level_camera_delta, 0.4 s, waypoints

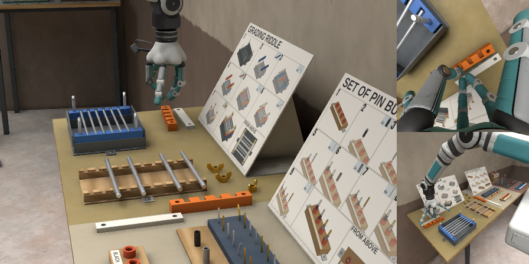R -92 498 1730, -2 100 -1, 99 2 17, 10, tips 0 -13 147, 112 -37 130, 8 10 147, -8 11 146, -112 -36 130. Base. Camera 578, 0 33 94, 100 1 0

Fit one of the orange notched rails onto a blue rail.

R507517507501500498499t500500500i500500500m500500499r500500500l500500500 B500500500
